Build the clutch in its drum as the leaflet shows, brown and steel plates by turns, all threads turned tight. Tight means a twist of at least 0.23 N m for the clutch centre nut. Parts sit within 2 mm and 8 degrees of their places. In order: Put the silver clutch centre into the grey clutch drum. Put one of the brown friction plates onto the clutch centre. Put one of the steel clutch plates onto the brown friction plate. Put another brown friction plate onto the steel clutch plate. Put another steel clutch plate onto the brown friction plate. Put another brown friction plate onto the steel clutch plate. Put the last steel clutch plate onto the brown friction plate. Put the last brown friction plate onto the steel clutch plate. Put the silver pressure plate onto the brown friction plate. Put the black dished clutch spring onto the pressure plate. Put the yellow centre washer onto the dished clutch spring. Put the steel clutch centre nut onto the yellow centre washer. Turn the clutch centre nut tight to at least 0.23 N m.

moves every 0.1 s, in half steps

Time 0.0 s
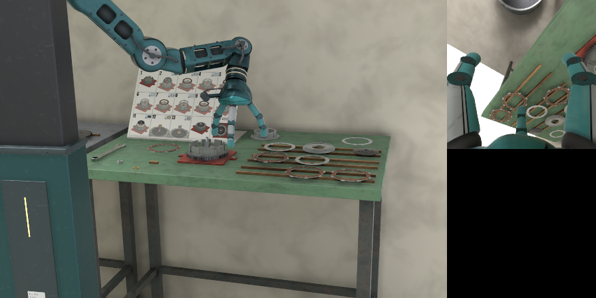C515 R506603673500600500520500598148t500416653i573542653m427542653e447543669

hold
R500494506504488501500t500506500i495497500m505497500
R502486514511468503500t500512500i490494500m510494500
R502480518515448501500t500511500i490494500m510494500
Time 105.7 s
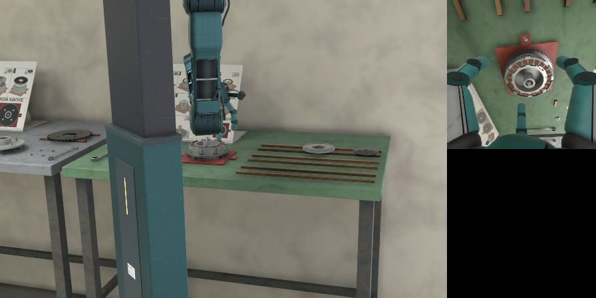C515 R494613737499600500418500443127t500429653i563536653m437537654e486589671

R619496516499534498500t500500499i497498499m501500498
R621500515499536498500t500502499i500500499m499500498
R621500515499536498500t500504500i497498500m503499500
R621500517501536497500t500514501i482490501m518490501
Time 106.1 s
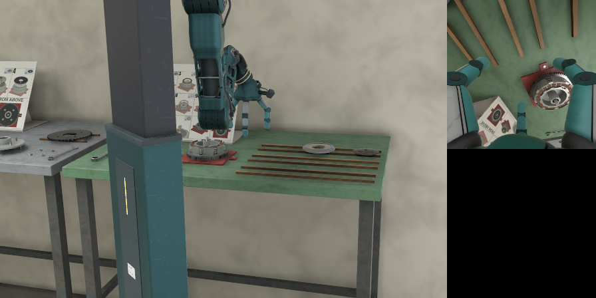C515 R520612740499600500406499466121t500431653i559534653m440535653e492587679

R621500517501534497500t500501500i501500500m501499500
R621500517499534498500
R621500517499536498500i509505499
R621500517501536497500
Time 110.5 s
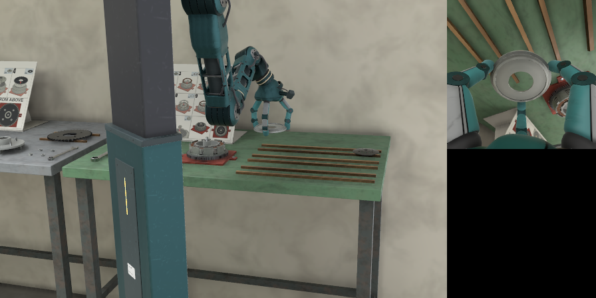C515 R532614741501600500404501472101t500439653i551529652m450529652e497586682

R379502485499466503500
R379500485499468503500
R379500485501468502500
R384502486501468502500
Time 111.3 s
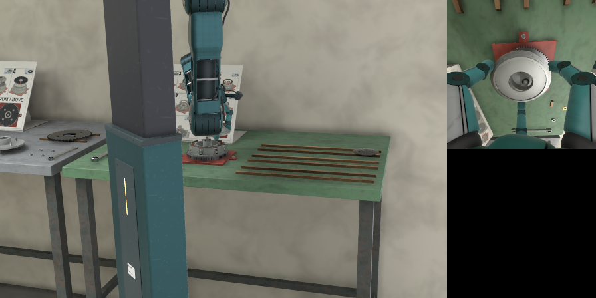C515 R487614735501600500423500436101t500439653i551529652m450529652e485590668

R461506496501488502500
R480504498
R494502500
hold
hold
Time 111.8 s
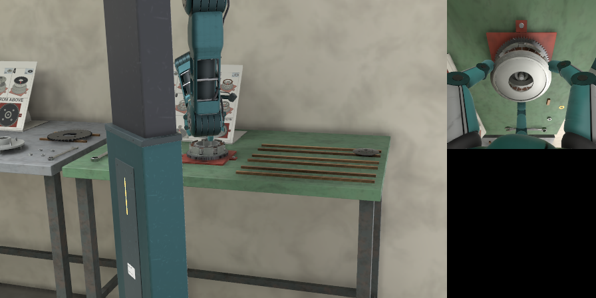C515 R483615735500600500426500433101t500439653i551529652m450529652e484590667

R498502501
R497510499
R497524499
R499536498
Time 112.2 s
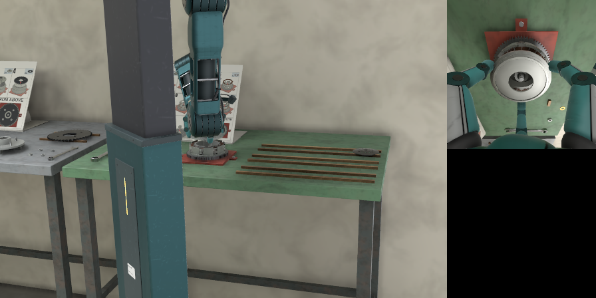C515 R483618735500600500426500433101t500439653i551529652m450529652e484590666

R500526500
hold
R500500500
hold
Rt500507500i490493500m510494500
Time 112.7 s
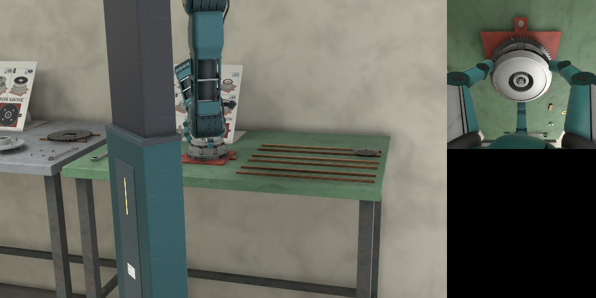C515 R483621735500600500426500433101t500439653i551529652m450529652e485590665

Rt500502500i497498500m503498500
Rt500499500i501500500m499500500
Rt500499500i501501500m499501500
Rt500498500i501501500m499501500
Rt500497500i502501500m498501500
Rt500493500i505503500m494503500
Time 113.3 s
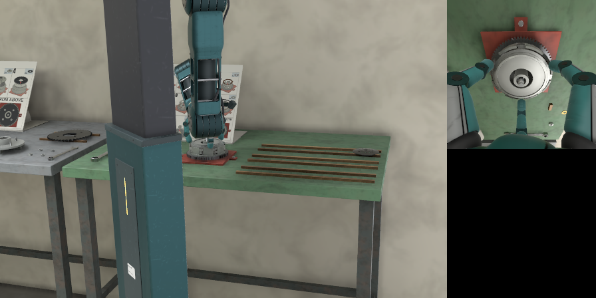C515 R483621735500600500426500433106t500437653i553531652m448530652e485590665

Rt500490500i510506500m490506500
Rt500487500i513507500m487508500
Rt500486500i514508500m485508500
Rt500489500i508505501m491505501
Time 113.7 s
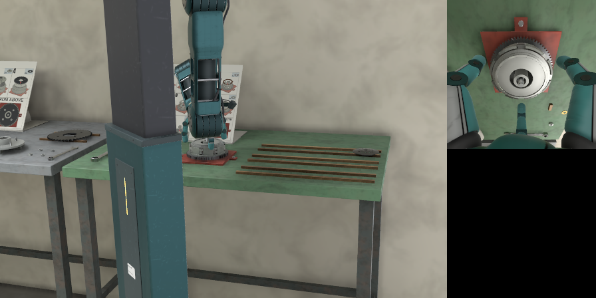C515 R483621735500600500426500433138t500422653i567539653m434538653e485590665

Ri506504500m493504500
R500494500t500509501i495497500m505497500
R500476500t500517500i490494500m509495500
R500458500t500514499m509495499
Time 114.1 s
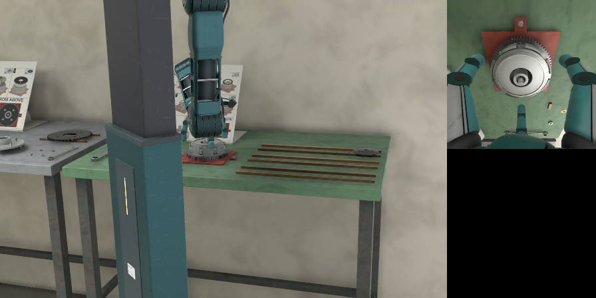C515 R483619735500600500426500433134t500426654i566538653m434538653e485590666

R501452502t500507499i491495499m508495499
R500460500i491495499m509495499
R500478500t500503500i491495500m510494500
Rt500505500i490494500m511494500
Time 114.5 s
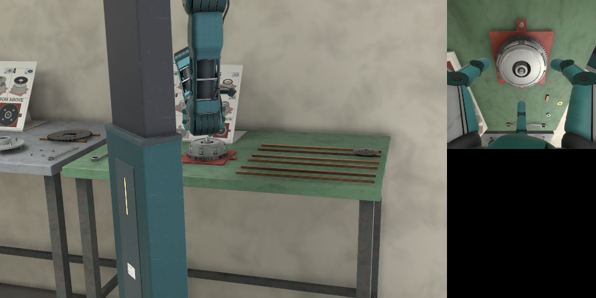C515 R483611735500600500426500433112t500434653i554531652m445532652e484589670

Rt500507500i489494500m511494500
R500500500t500508500i490494500m511494500
Rt500508500i490494500m510494500
Rt500508500i496497500m504497500 B502500502
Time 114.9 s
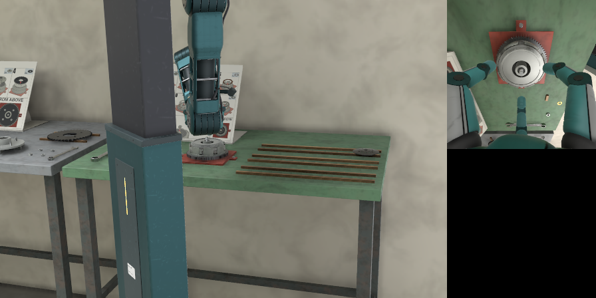C515 R483611735500600500426500433086t500443653i542524652m458524652e484589670

Rt500508500i496498500m504498500 B511500511
Rt500508500 B526501526
Rt500502500i495497500m505497500 B538501539
R509504508498498501500t500510499i485491497m515491497 B540502541
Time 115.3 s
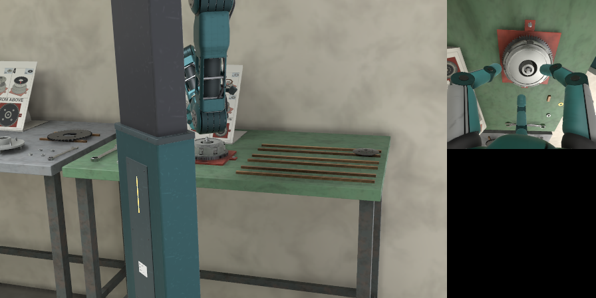C515 R484610741500600500430500428074t500452653i538522653m462522652e490589676

Rt500504500i500500499m499500500 B532501533
Rt500508499i494496499m506497499 B517500517
Rt500499500i508504501m492504501
hold
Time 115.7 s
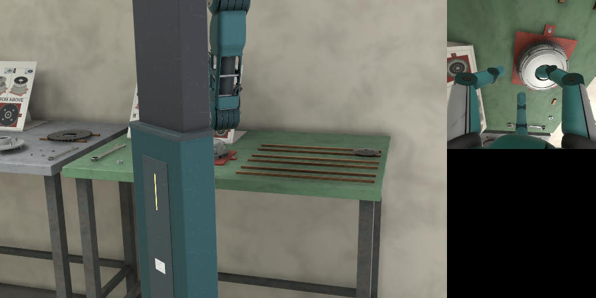C515 R487611748500600499436499423061t500459652i532519651m467519652e495589683

hold
R504500501500502500500
hold
hold
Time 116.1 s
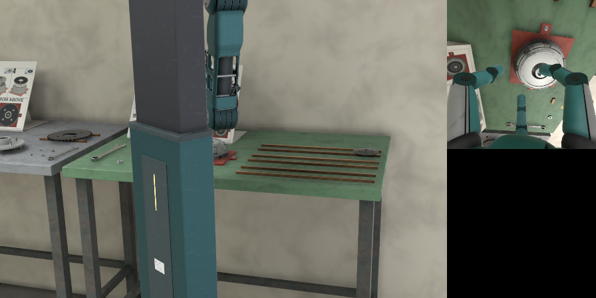C515 R487611747500600500435500424071t500456652i538522652m462522652e495589682

hold
hold
hold
R525500498500504500500
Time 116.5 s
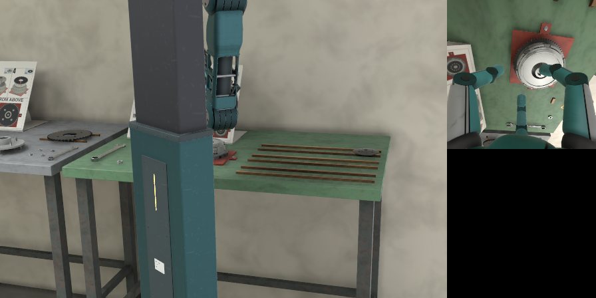C515 R486611746500600500435500424071t500456652i538522652m462522652e495589682

R554502497500508500500
R580502493500510500500
R599500488500514500500
R612500488500516500500
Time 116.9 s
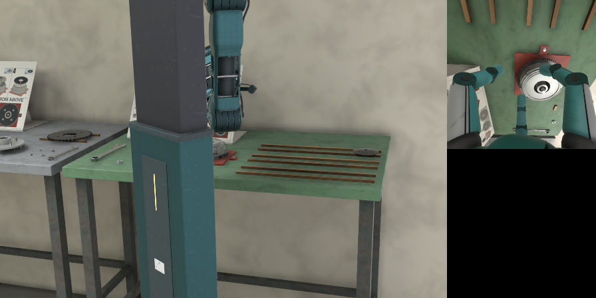C515 R502611745500600499429499429071t500456652i538522652m462522652e499590679

R618502488500518500500
R621502490501518497500
R623502489501518497500
R621502490499518498500
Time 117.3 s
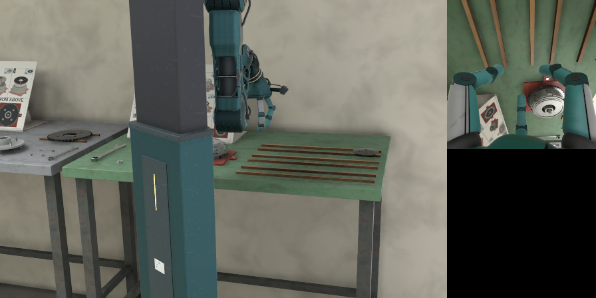C515 R529611742499600500420499439071t500456652i538522652m462522652e503590678

R623502489499518498500
R623502489501516497500
R621502490501516497500
R621500490499518498500
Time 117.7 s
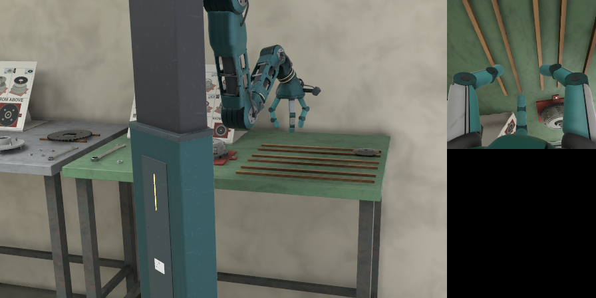C515 R555612740499600500413499450071t500456652i538522652m462522652e510589684

R623500489499518498500
R623502489499518498500
R623502489501518497500
R621500490501518497500
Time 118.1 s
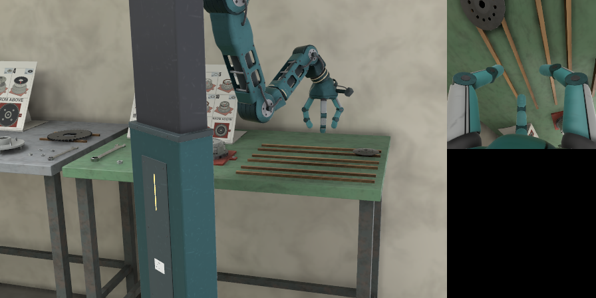C515 R582612737499600500407499462071t500456652i538522652m462522652e523585690

R621502490499518498500
R615506491499516498500
R605512493501514497500
R578526495501512497500
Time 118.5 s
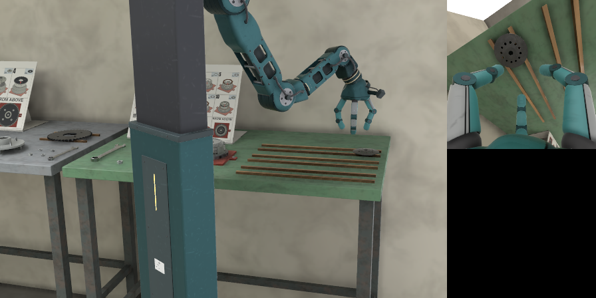C515 R607614734499600500403499474071t500456652i538522652m462522652e539577694

R549540496499510498500
R523542499
R505536503
R499522503501500497500
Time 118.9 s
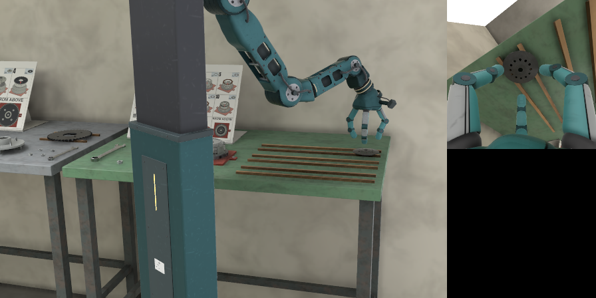C515 R614622734499600500402499478071t500456652i538522652m462522652e542575695

hold
hold
hold
R504522501
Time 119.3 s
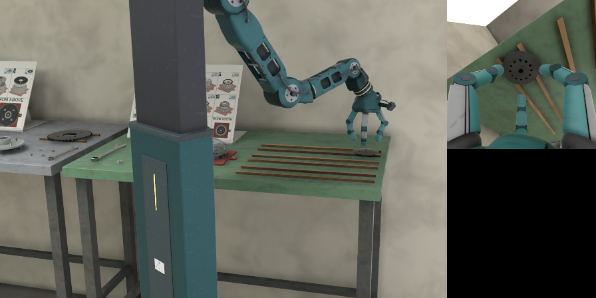C515 R613623734500600500402500478071t500456652i538522652m462522652e541576695

R506544500
R504546501
R503536501
R500520500
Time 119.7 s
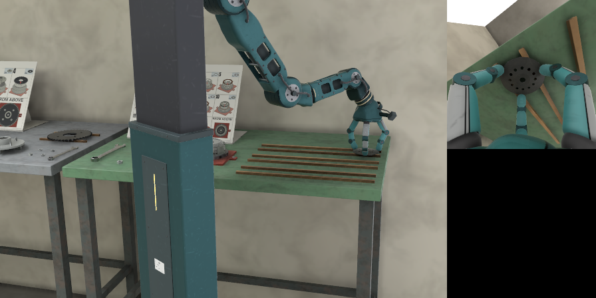C515 R615631734500600500402500478071t500457652i539522652m462522652e542575695

Rt500502496i497498496m503498496
Rt500502500i496497500m504498500
Rt500507499i491495499m509495499
Rt500510500i486492499m514492499
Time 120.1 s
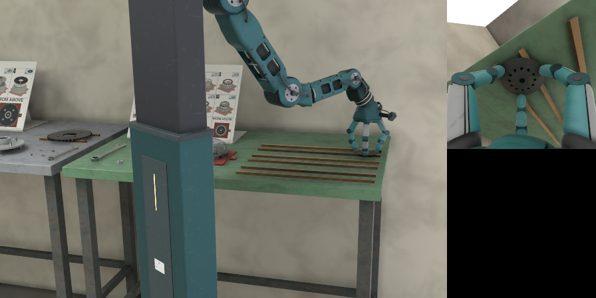C515 R615631734500600500402500478069t500459651i538522651m463522651e542575695

Rt500510498i485491497m515492497
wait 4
R498510501
R498506501
R498500501
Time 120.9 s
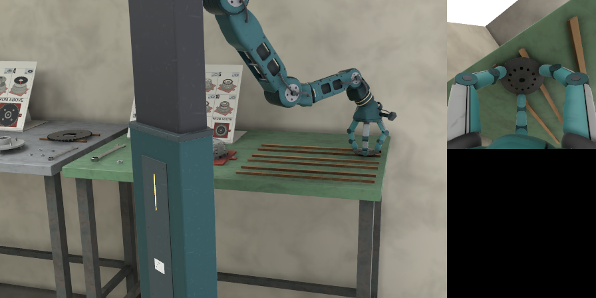C515 R615631734500600500402500478066t500461651i538522651m463521651e542575695

R498496501
R498490501
R499480498
R499462498
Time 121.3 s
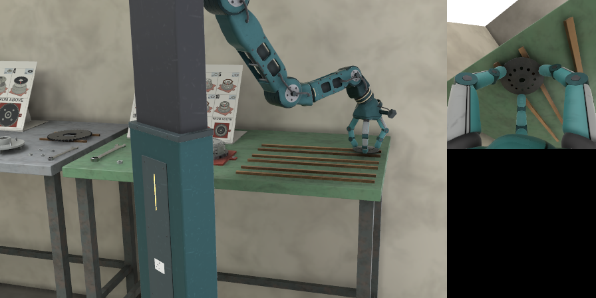C515 R614628734500600500402500478066t500461651i537522651m463521651e542576695

R494446500500498500500
R466434501500492500500
R433432501500486500500
R401452501500482500500
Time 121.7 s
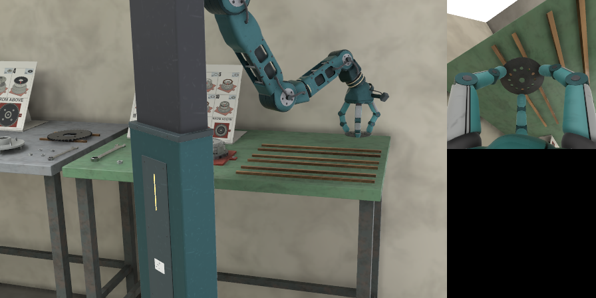C515 R605615734501600501404501471066t500461651i537522651m463521651e538578694

R380476502498482501500
R374494500499482503500
R372500500499482503500
R372502500499482503500
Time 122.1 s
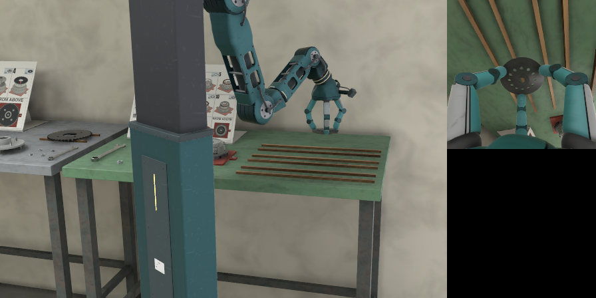C515 R577613734501600500409501459066t500461651i537522651m463521651e521586687

R372502500499482503500
R372502500499482503500
R372502500501482502500
R372500502501482502500
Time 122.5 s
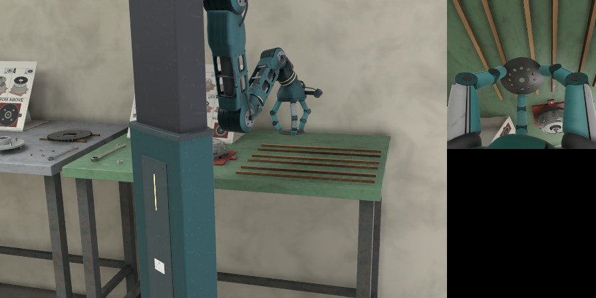C515 R549613734501600500415501447066t500461651i538522651m463521651e507590678

R372500502499482503500
R372502500499482503500
R372502500501482502500
R372502500501482502500
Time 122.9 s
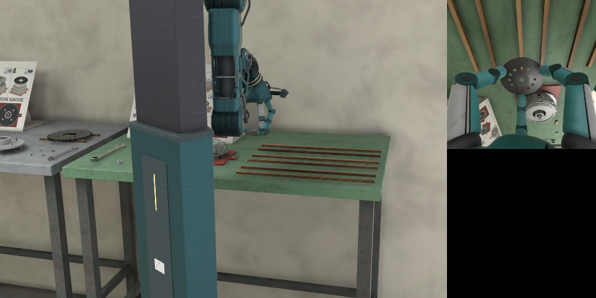C515 R522613735501600501423501436066t500461651i538522651m463521651e501591668

R374502502499484503500
R377502503499484503500
R385500502499484503500
R399502502499486503500
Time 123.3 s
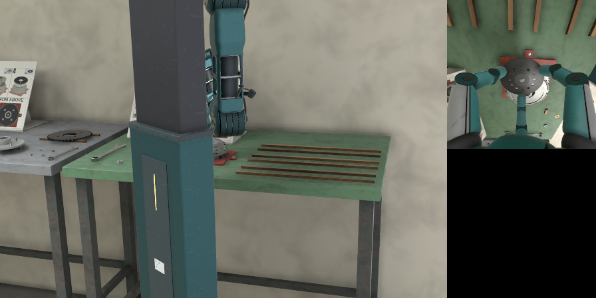C515 R496613735501600500432501427066t500461651i538522651m463521651e501591668

R417504502499488503500
R437506502501490502500
R456506500501494502500
R477504499
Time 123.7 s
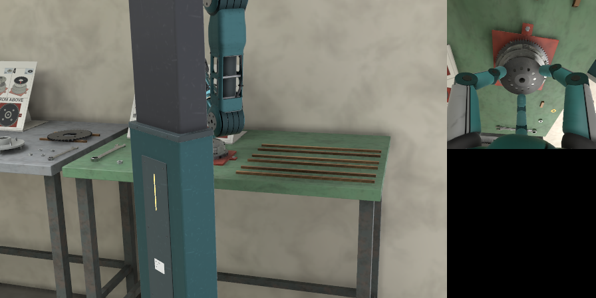C515 R484614735501600500436501423066t500461651i538522651m463521651e499591671

hold
hold
hold
R499502503
